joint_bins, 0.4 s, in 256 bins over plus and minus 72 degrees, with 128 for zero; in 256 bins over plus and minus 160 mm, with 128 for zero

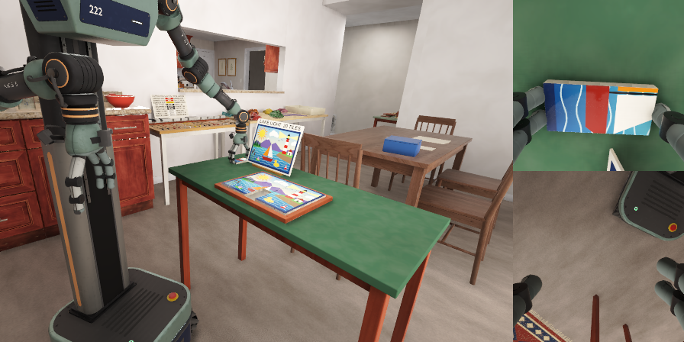R joints -23 13 126 12 -102 -110, 287 -273 185, 0 0 -100, -46 89 0, 103, tips 0 -61 146, 12 60 146, -12 60 146. L joints -11 46 43 66 -51 -157, 212 651 16, 0 0 -100, 40 92 -1, 93, tips 0 56 146, 12 -54 147, -12 -54 147. Torso joints 873. Base. Camera 780 -636 422, -32 89 -32, 93 36 5

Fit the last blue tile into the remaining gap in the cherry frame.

128 128 128 128 128 128 209 128 128 128 128 128 128 128 128 128 109 137 153 133 129 139 158 128 128 128 128 128 128 128 128 128 128 128 128 128
